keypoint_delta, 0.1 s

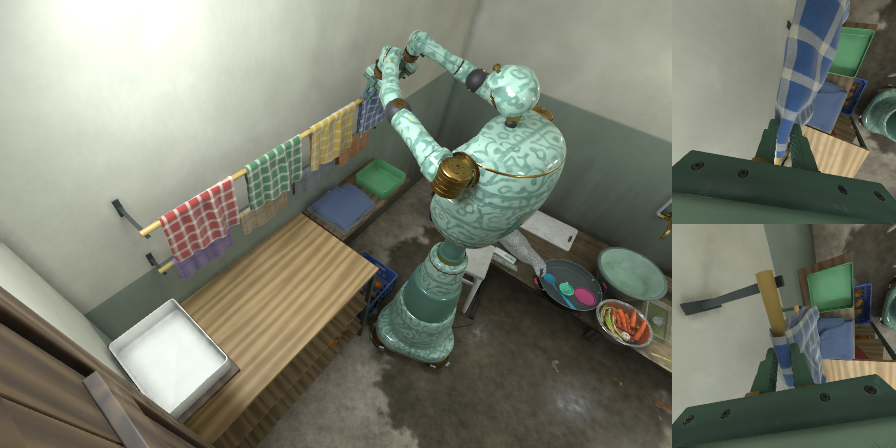R 306 807 1586, -32 91 27, 68 42 -61, 19. L 172 807 1430, -31 91 28, 68 41 -60, 18. Base. Camera 2275, 3 76 65, 100 -4 0

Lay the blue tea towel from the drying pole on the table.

R500499500503501498497497504 L501500500497497502503501497 B500500500
